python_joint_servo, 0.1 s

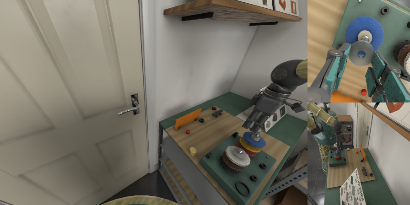R joints 157 21 26 113 -33 -58 147, 642 -151 223, 1 0 -100, -94 34 -1, 38. Torso joints 494. Camera 125 47 562, 70 45 -56, 54 -84 0
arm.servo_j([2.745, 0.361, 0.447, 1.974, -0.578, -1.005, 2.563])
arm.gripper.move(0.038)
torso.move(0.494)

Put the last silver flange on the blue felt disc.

arm.servo_j([2.759, 0.377, 0.422, 1.996, -0.589, -0.997, 2.551])
arm.gripper.move(0.028)
